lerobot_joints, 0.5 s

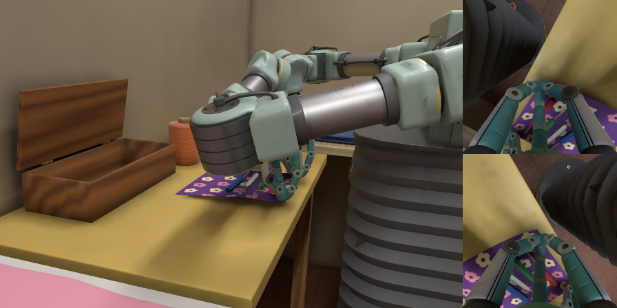R joints 84 33 -89 123 -120 111 115, 351 -112 28, -20 0 -98, -47 88 10, 0, tips 0 -6 148, 6 3 149, -9 6 148. L joints 72 22 -75 118 -138 132 106, 351 56 28, -20 0 -98, 51 85 -10, 0, tips 0 7 148, 3 -3 148, -7 -5 148. Torso joints 270. Base. Camera 194 874 316, 31 -92 -25, -95 -32 3
{"right_j1.pos": 84.0, "right_j2.pos": 32.9, "right_j3.pos": -89.1, "right_j4.pos": 122.6, "right_j5.pos": -120.1, "right_j6.pos": 110.6, "right_j7.pos": 115.1, "right_grip.pos": 0, "right_thumb_x.pos": 0.0, "right_thumb_y.pos": -6.1, "right_thumb_z.pos": 147.7, "right_index_x.pos": 5.8, "right_index_y.pos": 2.7, "right_index_z.pos": 148.9, "right_middle_x.pos": -8.7, "right_middle_y.pos": 5.8, "right_middle_z.pos": 147.7, "left_j1.pos": 72.1, "left_j2.pos": 21.9, "left_j3.pos": -74.5, "left_j4.pos": 118.1, "left_j5.pos": -137.5, "left_j6.pos": 131.9, "left_j7.pos": 105.9, "left_grip.pos": 0, "left_thumb_x.pos": 0.0, "left_thumb_y.pos": 7.5, "left_thumb_z.pos": 147.7, "left_index_x.pos": 3.2, "left_index_y.pos": -2.5, "left_index_z.pos": 147.8, "left_middle_x.pos": -7.0, "left_middle_y.pos": -5.2, "left_middle_z.pos": 148.2, "t1.pos": 269.5, "forward.pos": 0.0, "left.pos": 0.0, "turn_left.pos": 0.0}

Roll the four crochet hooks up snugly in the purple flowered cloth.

{"right_j1.pos": 84.2, "right_j2.pos": 32.9, "right_j3.pos": -88.9, "right_j4.pos": 122.5, "right_j5.pos": -119.6, "right_j6.pos": 110.8, "right_j7.pos": 114.8, "right_grip.pos": 0, "right_thumb_x.pos": 0.0, "right_thumb_y.pos": 1.9, "right_thumb_z.pos": 143.7, "right_index_x.pos": -5.2, "right_index_y.pos": -3.3, "right_index_z.pos": 141.9, "right_middle_x.pos": 1.3, "right_middle_y.pos": -0.3, "right_middle_z.pos": 142.7, "left_j1.pos": 72.1, "left_j2.pos": 22.0, "left_j3.pos": -74.2, "left_j4.pos": 117.9, "left_j5.pos": -137.1, "left_j6.pos": 132.0, "left_j7.pos": 105.7, "left_grip.pos": 0, "left_thumb_x.pos": 0.0, "left_thumb_y.pos": -1.0, "left_thumb_z.pos": 143.2, "left_index_x.pos": -6.3, "left_index_y.pos": 3.5, "left_index_z.pos": 141.3, "left_middle_x.pos": 3.0, "left_middle_y.pos": 1.8, "left_middle_z.pos": 142.3, "t1.pos": 269.5, "forward.pos": 0.1, "left.pos": 0.0, "turn_left.pos": 0.0}
